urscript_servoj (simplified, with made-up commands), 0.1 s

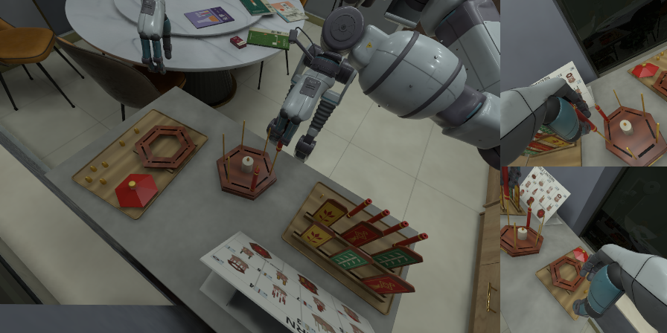R joints 132 87 -116 128 75 -50 21, 564 -361 252, 0 0 -100, 91 42 0, 56, tips 21 20 153, 33 96 154, 9 96 154. L joints 90 47 -74 137 40 -101 90, 574 102 252, 7 -2 -100, -98 -17 -6, 5, tips 22 -44 153, 34 -72 155, 9 -67 154. Torso joints 498. Base. Camera 970 216 704, -48 -24 -85, -57 81 9
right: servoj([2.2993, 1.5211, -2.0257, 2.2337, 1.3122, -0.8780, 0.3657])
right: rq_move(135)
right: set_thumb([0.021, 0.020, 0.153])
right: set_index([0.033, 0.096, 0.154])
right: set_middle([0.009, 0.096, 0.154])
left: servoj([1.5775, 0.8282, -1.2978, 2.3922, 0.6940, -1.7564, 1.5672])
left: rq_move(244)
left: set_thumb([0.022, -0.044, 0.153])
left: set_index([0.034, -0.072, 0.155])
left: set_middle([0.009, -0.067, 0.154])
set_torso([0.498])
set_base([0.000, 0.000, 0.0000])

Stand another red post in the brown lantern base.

right: rq_move(136)
left: servoj([1.5613, 0.8308, -1.3072, 2.3902, 0.6724, -1.7451, 1.5689])
left: rq_move(255)
left: set_thumb([0.023, -0.049, 0.151])
left: set_index([0.033, -0.068, 0.153])
left: set_middle([0.009, -0.065, 0.153])
set_base([0.000, 0.000, -0.0003])
